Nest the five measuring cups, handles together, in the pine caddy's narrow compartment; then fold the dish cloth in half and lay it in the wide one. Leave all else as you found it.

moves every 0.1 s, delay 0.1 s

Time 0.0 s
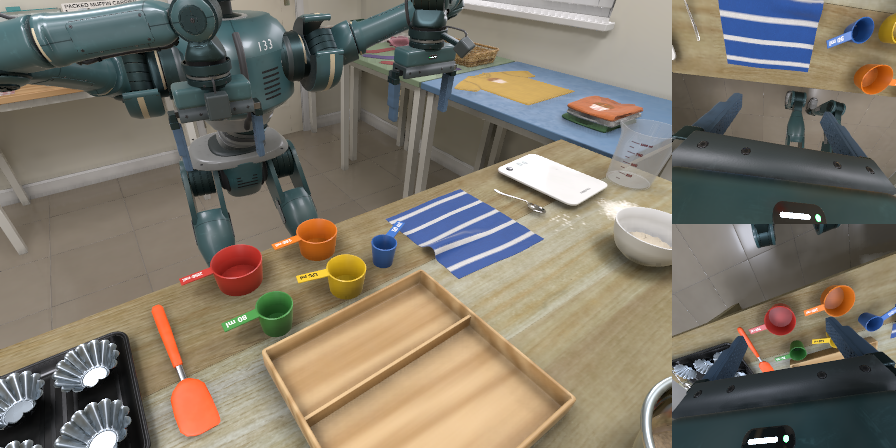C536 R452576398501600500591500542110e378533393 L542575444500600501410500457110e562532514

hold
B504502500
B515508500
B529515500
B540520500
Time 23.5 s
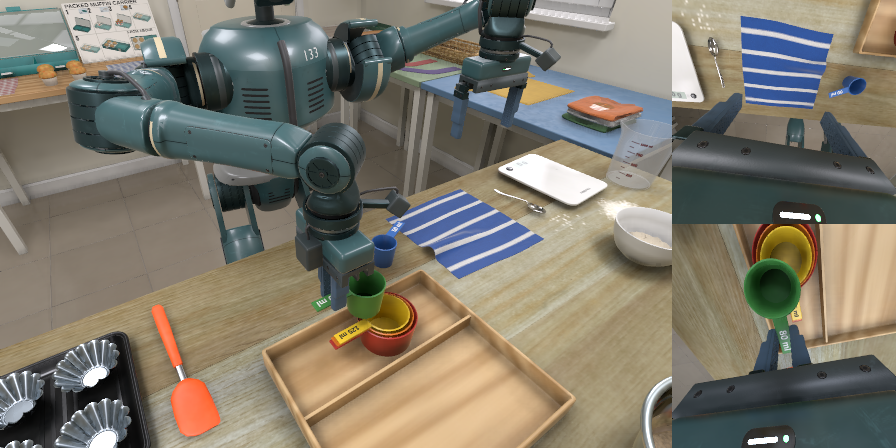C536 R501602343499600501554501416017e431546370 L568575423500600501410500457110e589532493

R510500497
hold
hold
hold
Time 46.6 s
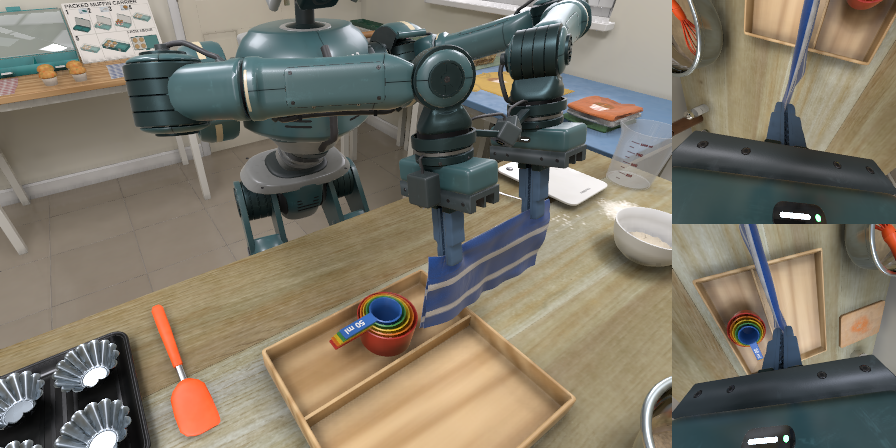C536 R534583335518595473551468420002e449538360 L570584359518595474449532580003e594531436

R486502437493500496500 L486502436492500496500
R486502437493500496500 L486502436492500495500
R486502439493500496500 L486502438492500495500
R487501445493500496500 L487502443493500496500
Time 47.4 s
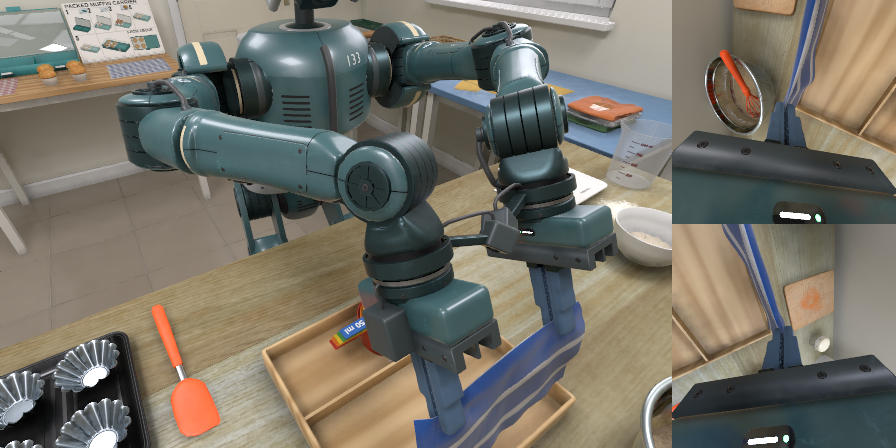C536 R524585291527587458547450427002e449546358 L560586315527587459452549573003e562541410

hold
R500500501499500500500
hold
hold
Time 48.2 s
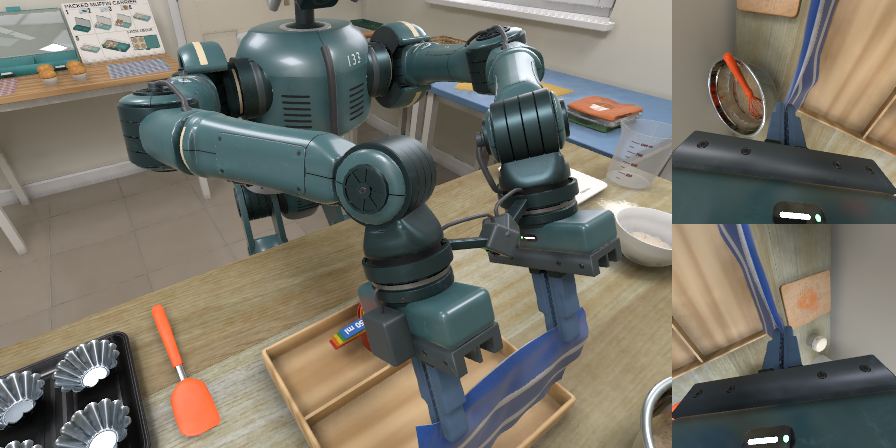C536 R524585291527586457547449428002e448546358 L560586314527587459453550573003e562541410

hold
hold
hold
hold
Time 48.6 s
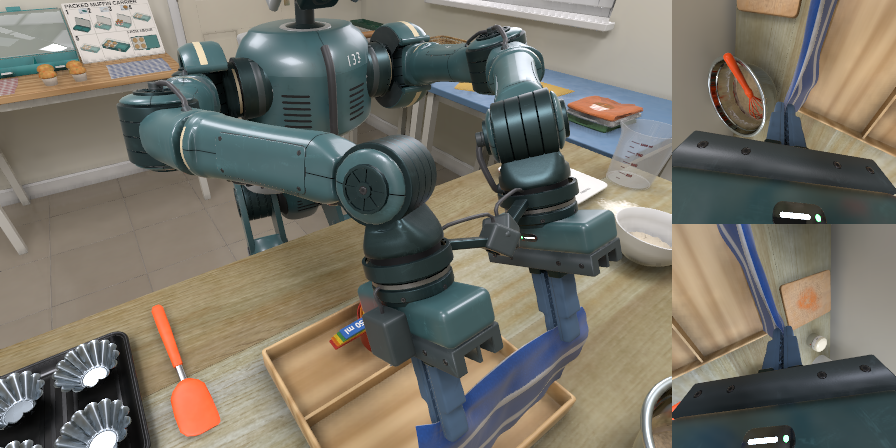C536 R524585291527586457547449428002e448546358 L560586315527587459453550573003e562541410

hold
R500508500 L500508500
R500517500 L500517500
R500529500501500500500 L500528500
R500536502 L499536501
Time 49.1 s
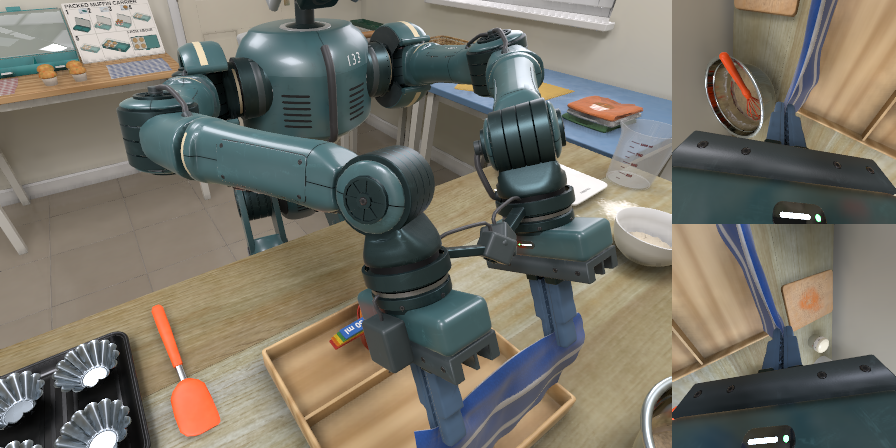C536 R524590291527586457547449428002e448549357 L560591314527587459453550573003e564544410

R497537506502500500500e493512497 L497537506500500501500
R494533510502500501500 L494533511502500502500
R490528515503500502500 L491528516503500503500
R488525519504499503500 L489525518504500503500
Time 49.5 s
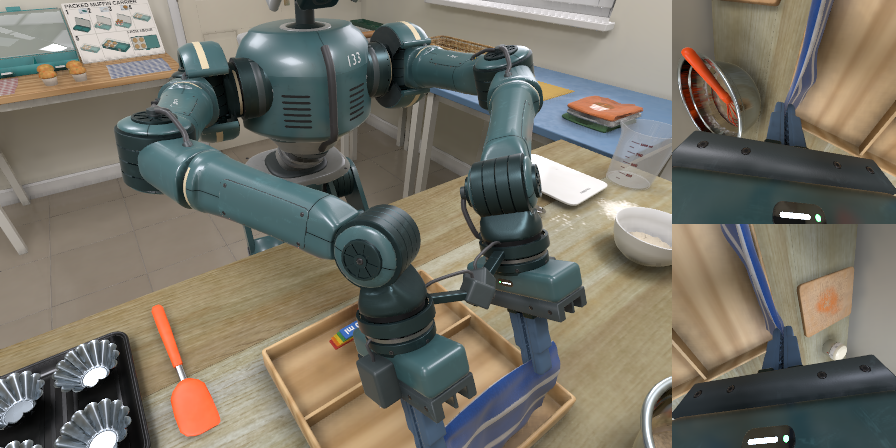C536 R522605294526588460547452426002e443554356 L558606318526588460452548574003e568549411

R487523520505500503500 L488523519505500503500
R488523520505500503500 L487523520505500503500
R487523520505500503500 L488523520505500503500
R487523520505500503500 L488523520505500503500
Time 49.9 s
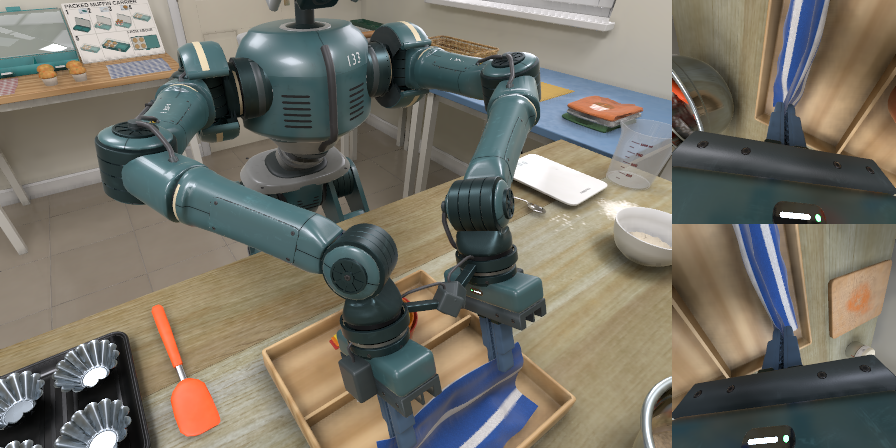C536 R517616303522591466550459423002e437557355 L553617326522591466450540576003e572552412

R487522519505500503500 L488523520505500503500
R488522519505500503500 L488522520504500503500
R490518516504500502500 L490518516504500502500
R493514512503500502500 L492513512503500502500e501503500
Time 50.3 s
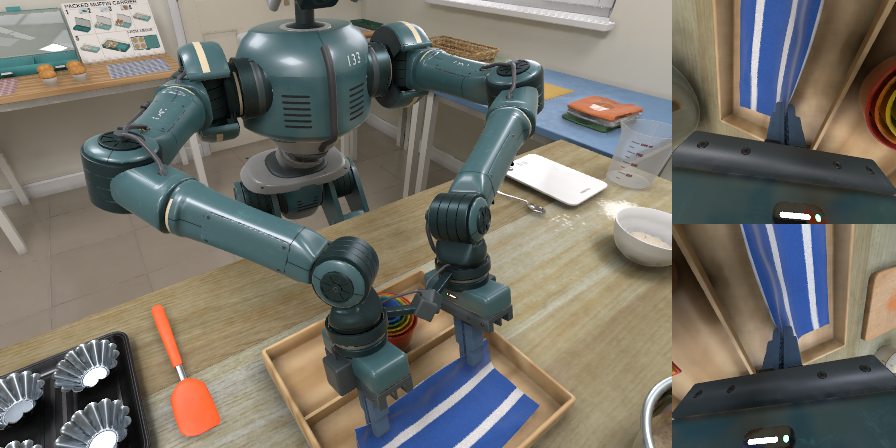C536 R511625311518594472551467421002e432560355 L548626335518594472448533579003e574555413

R496507506 L495507506e499499499
R498502502
L500500500
hold
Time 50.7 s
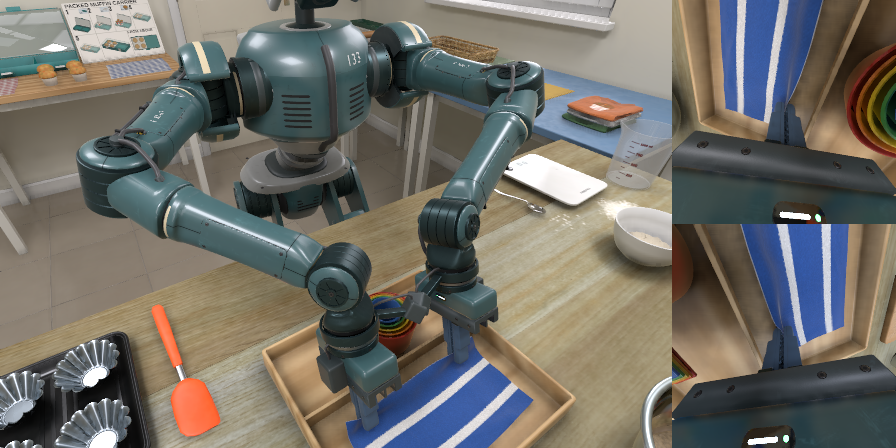C536 R510628313517595474552469420002e432560355 L546629337517595474448531579003e574554413

R501500500500500500516 L500500500500500500516
hold
hold
hold
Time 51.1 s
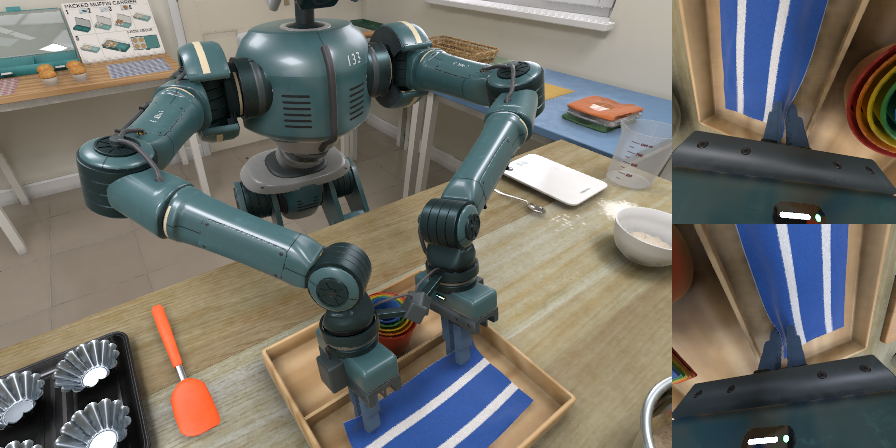C536 R510628313517595474552469420018e432560355 L546629337517595474448531579017e574554413

R500498500 L500499501501500500500
R499492502502500501500 L499492502503500501500
R497482504504500503500 L497483504504500503500
R495470507507500505500 L495470507507500504500
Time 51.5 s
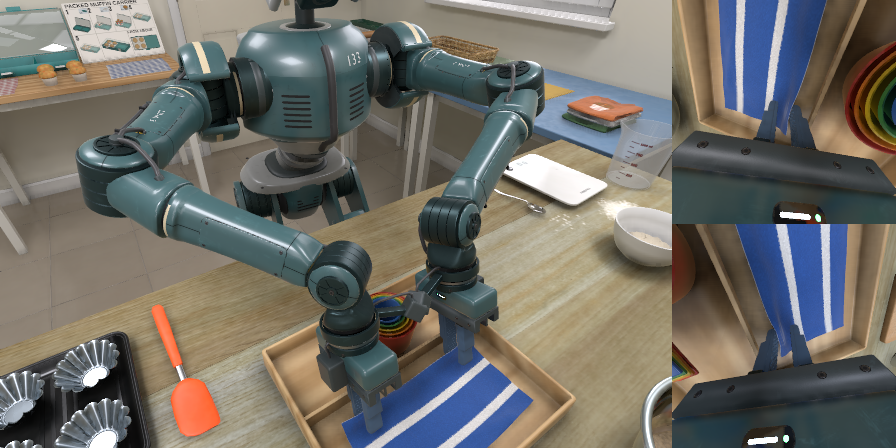C536 R509626314516596476552471420018e432558355 L546627338515596476447528580019e574553413

R494459510509500506522 L494459510509500505522
R491449513510500506500 L493450514510500506500
R487445515510500506540 L493446519510500506540
R477449521509500505540 L492449528509500505540
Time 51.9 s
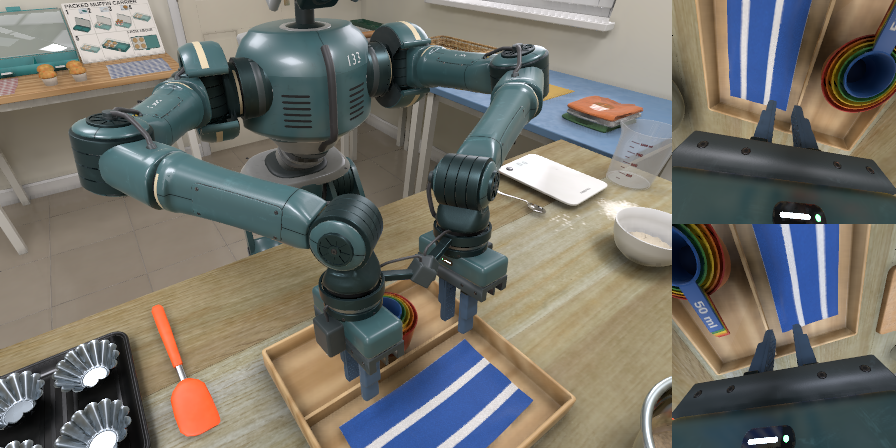C536 R506606319507599489554487417034e433549356 L543607343507599489445513583032e574544415

R468457526507500504540e474476506 L491456537507500504540
R464463528504500503540 L492463541505500503540
R465469528503500503540 L493469540503500502540
R473478521503501502540 L495479530503499501540
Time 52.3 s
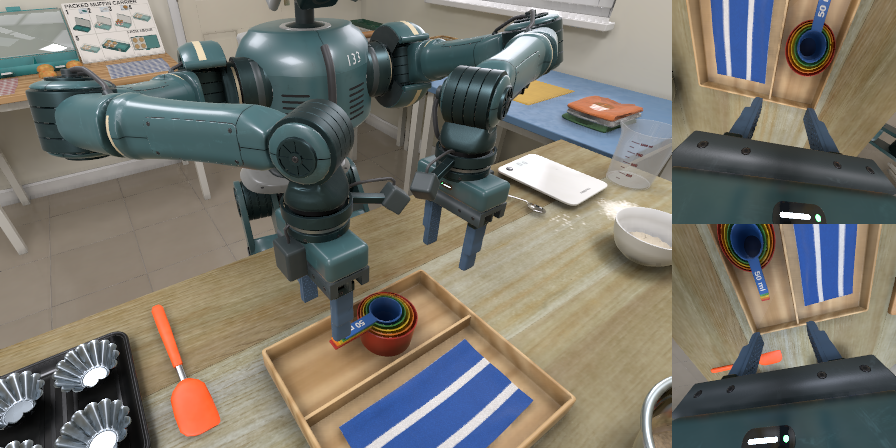C536 R492587330502600497555497416070e419540359 L539588359501600498445502584068e582535422

R483487512502501501535 L497487519502499501538
R492495505 L499495508501500500500
R498498502501500501500
R500500500
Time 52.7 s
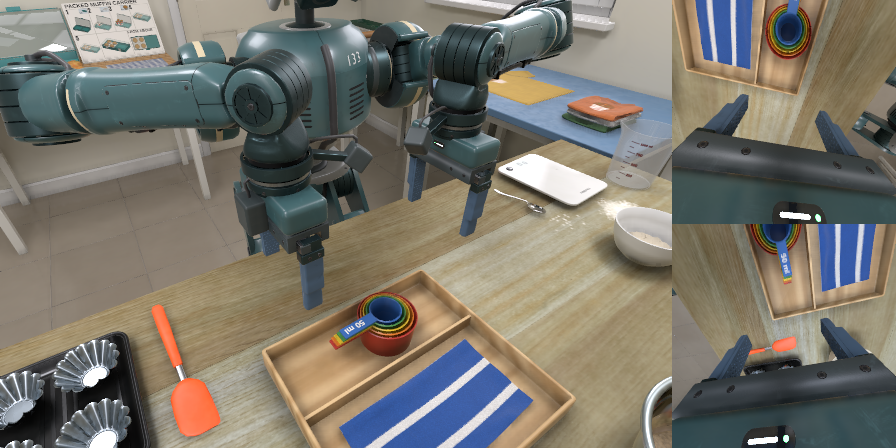C536 R485582335500600500554499416106e415539361 L538583366500600500445500584104e583532425

L500501500
hold
hold
L500500500
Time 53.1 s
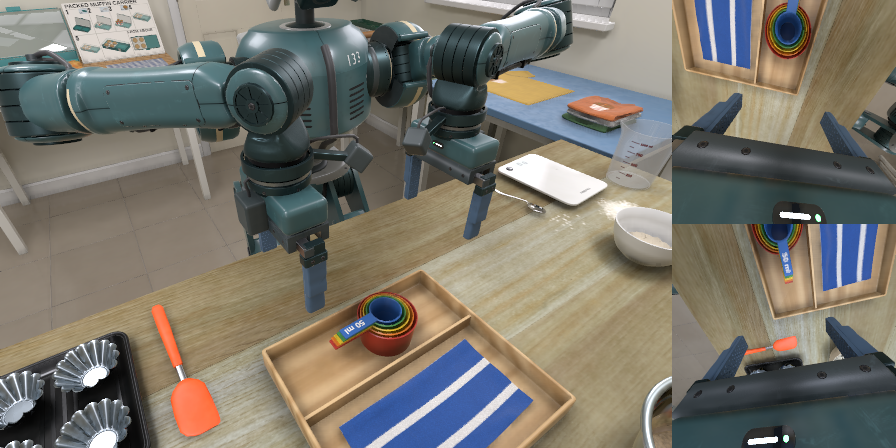C536 R485582335500600500554500416110e415539361 L537583366500600500445500584110e583532425

hold
hold
hold
hold
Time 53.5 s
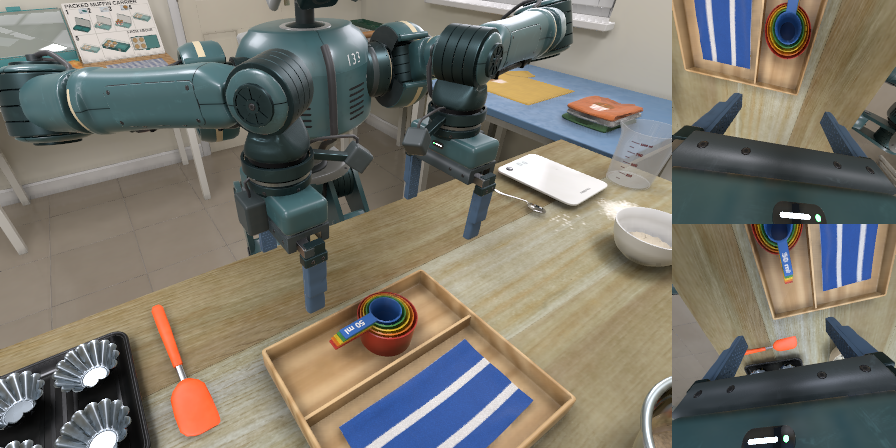C536 R485582335500600500554500416110e415539361 L537583366500600500445500584110e583532425

hold
hold
hold
hold
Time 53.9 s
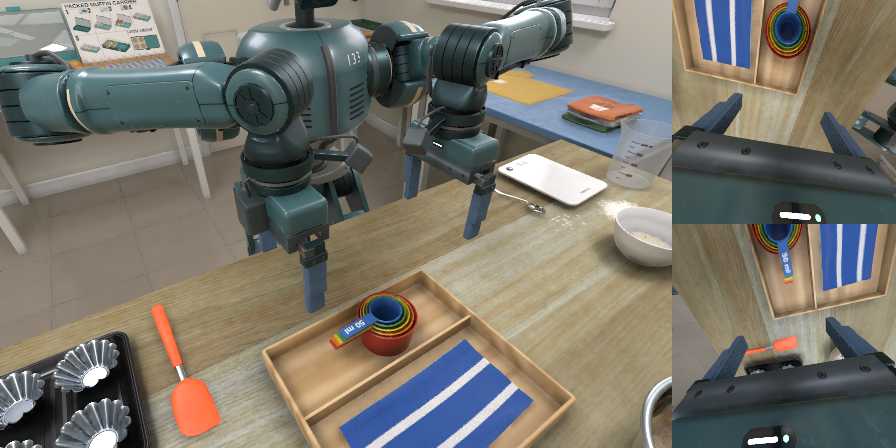C536 R485582335500600500554500416110e415539361 L538583366500600500445500584110e583532425

done
